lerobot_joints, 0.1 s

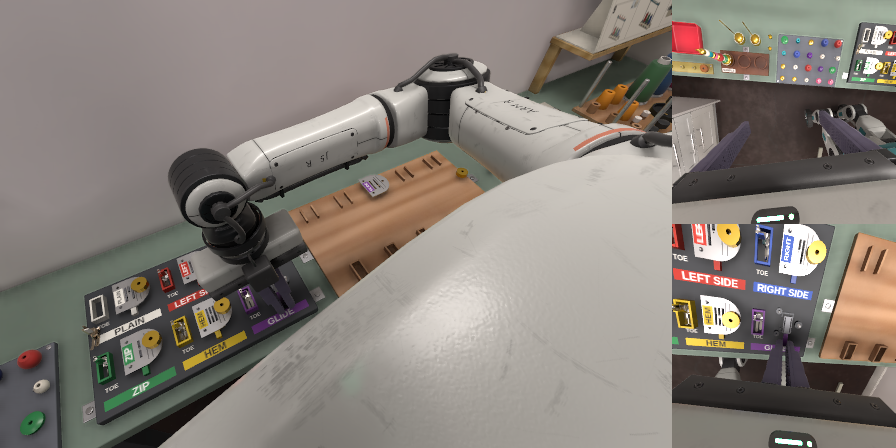R joints 71 34 -86 115 -102 97 93, 345 -135 26, -11 -11 -99, -21 -97 13, 7. L joints -1 120 14 105 122 -94 20, 357 421 304, 0 0 -100, 0 -100 0, 128. Torso joints 358. Base. Head -42 52. Camera 126 -50 510, 46 -41 -79, -67 -74 0
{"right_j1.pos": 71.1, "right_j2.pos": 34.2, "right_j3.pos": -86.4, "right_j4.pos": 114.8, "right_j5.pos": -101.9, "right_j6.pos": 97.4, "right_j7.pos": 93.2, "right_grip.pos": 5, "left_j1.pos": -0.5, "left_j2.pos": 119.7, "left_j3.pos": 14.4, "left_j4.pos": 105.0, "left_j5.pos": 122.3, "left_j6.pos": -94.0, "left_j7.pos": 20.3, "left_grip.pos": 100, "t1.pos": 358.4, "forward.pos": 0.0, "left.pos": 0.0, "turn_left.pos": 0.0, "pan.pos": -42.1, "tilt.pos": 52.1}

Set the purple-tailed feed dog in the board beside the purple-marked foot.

{"right_j1.pos": 71.0, "right_j2.pos": 34.0, "right_j3.pos": -86.4, "right_j4.pos": 114.3, "right_j5.pos": -102.0, "right_j6.pos": 97.3, "right_j7.pos": 92.9, "right_grip.pos": 4, "left_j1.pos": -0.6, "left_j2.pos": 119.8, "left_j3.pos": 14.4, "left_j4.pos": 105.0, "left_j5.pos": 122.3, "left_j6.pos": -94.0, "left_j7.pos": 20.3, "left_grip.pos": 100, "t1.pos": 358.4, "forward.pos": 0.0, "left.pos": 0.0, "turn_left.pos": 0.0, "pan.pos": -42.1, "tilt.pos": 52.1}
